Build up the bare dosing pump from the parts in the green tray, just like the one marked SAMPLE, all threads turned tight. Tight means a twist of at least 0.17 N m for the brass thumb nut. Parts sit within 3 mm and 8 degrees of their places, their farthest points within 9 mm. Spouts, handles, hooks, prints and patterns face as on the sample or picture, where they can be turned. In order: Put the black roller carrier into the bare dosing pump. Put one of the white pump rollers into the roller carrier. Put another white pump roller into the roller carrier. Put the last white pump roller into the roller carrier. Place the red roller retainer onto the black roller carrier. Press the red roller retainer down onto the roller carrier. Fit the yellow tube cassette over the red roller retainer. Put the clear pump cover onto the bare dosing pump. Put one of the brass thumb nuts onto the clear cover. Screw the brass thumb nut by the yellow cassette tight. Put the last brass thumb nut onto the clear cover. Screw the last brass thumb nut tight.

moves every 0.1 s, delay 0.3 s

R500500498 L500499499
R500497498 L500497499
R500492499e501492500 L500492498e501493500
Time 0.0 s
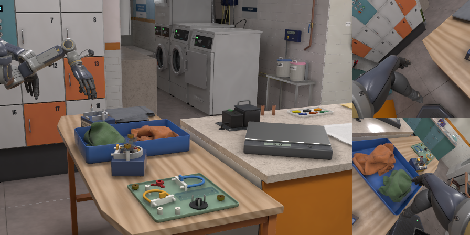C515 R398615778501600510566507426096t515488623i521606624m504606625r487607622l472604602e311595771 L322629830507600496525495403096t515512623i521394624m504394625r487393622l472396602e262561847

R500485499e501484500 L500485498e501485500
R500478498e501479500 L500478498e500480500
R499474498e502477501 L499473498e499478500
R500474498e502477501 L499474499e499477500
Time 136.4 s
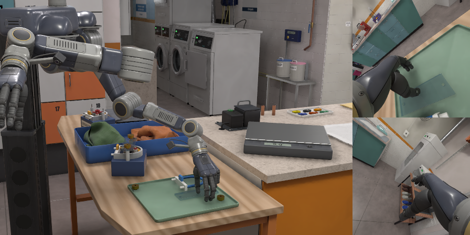C515 R410573495500594466513466407096t515488623i521606624m504606625r487607622l472604602e473549558 L527672620502600496459504591061t515492624i523416625m506416625r490459566l479461560e454608689

L493496515502500501500
L492500516t500501500
L493501514502500501500
L494501512502500501500
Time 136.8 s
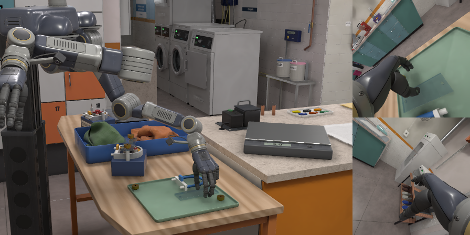C515 R410573495500594466513466407096t515488623i521606624m504606625r487607622l472604602e473549558 L526669622502600496459504591059t515490624i523416625m506416625r490459566l479461560e452610691

hold
L498500502
hold
L499499501
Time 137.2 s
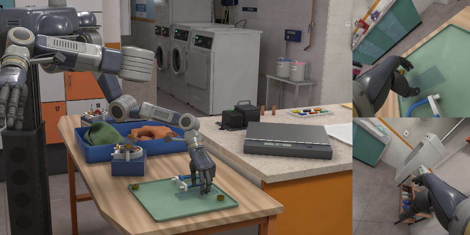C515 R410573495500594466513466407096t515488623i521606624m504606625r487607622l472604602e473549558 L523669628500600499459501591060t515491624i523416625m506416625r490459566l479461560e449612694

L499498500
L500495498
L502491494498500499500
L504488490497501499500
L505488489497501499500
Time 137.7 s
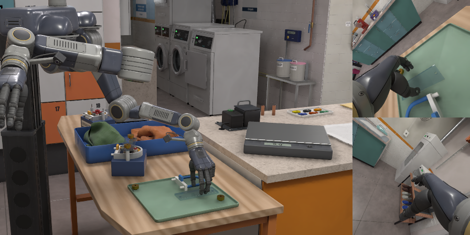C515 R410573495500594466513466407096t515488623i521606624m504606625r487607622l472604602e473549558 L523669629500600500459500591060t515491624i523416625m506416625r490459566l479461560e449613694

L504496492498500499500
L501505496
L499507499499500499500
L499504500
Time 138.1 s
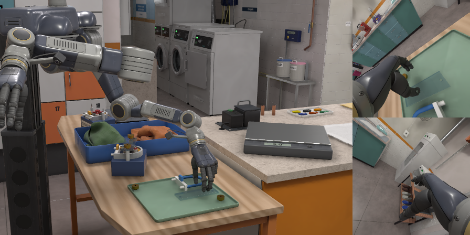C515 R410573495500594466513466407096t515488623i521606624m504606625r487607622l472604602e473549558 L525665624501600496460504591060t515491624i523416625m506416625r490459566l479461560e451611692

L499502501
hold
hold
hold
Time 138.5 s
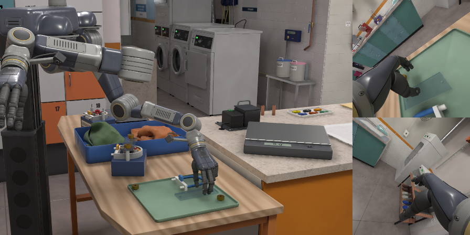C515 R410573495500594466513466407096t515488623i521606624m504606625r487607622l472604602e473549558 L525667623502600495460505591060t515491624i523416625m506416625r490459566l479461560e451611692

L499502501
L499505502
L499507501
L499508501
L499507501
L499506501
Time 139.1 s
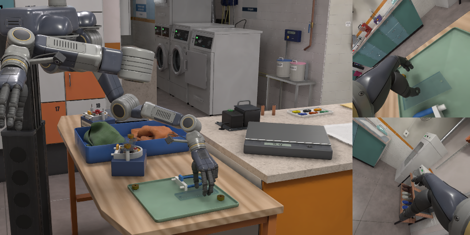C515 R410573495500594466513466407096t515488623i521606624m504606625r487607622l472604602e473549558 L525669623502600495460505591060t515491624i523416625m506416625r490459566l479461560e451611692

L500503499
L501501498
L501501497
L501501496t500498500
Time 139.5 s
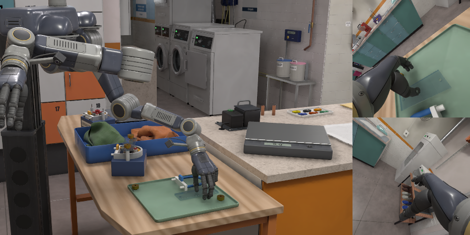C515 R410573495500594466513466407096t515488623i521606624m504606625r487607622l472604602e473549558 L525672623502600495460505591060t515491624i523416625m506416625r490459566l479461560e452610691

L501501496t500497500
L501500496
L499496498t500496500
L498491501500500500500t499496500
